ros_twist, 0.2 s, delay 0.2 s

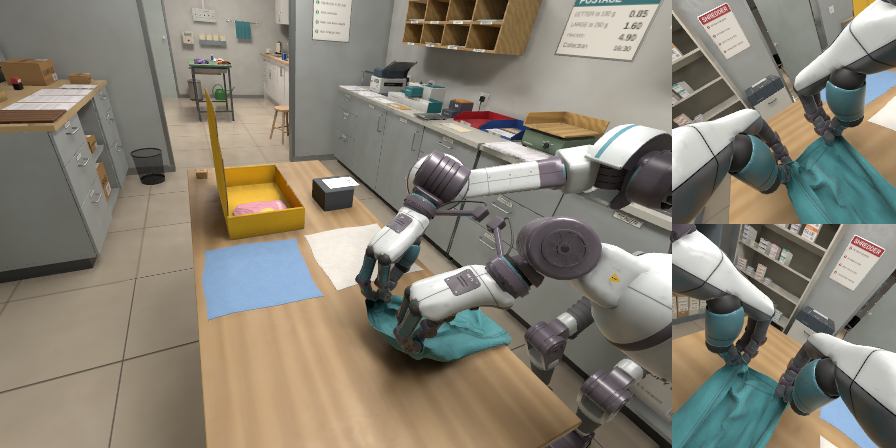R 921 -88 98, 9 12 -99, 98 18 11, 0, tips 15 61 147, 29 58 151, 5 72 156. L 922 17 97, 9 -12 -99, -98 16 -11, 0, tips 22 -53 151, 29 -69 154, 6 -63 151. Base. Camera 1214 284 525, -37 -78 -52, -92 38 7

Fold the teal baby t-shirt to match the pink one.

right_twist: {linear: {x: -0.055, y: -0.003, z: 0.044}, angular: {x: 0.04, y: -0.17, z: -0.01}}
right_gripper: {position: 0.000}
right_thumb: {thumb_x: 0.000, thumb_y: 0.000, thumb_z: 0.000}
right_index: {index_x: 0.000, index_y: 0.000, index_z: 0.000}
right_middle: {middle_x: 0.000, middle_y: 0.000, middle_z: 0.000}
left_twist: {linear: {x: -0.055, y: 0.000, z: 0.049}, angular: {x: -0.06, y: -0.16, z: 0.01}}
left_gripper: {position: 0.000}
left_thumb: {thumb_x: 0.000, thumb_y: 0.000, thumb_z: 0.000}
left_index: {index_x: 0.000, index_y: 0.000, index_z: 0.000}
left_middle: {middle_x: 0.000, middle_y: 0.000, middle_z: 0.000}
cmd_vel: {linear: {x: 0.000, y: 0.000}, angular: {z: 0.00}}
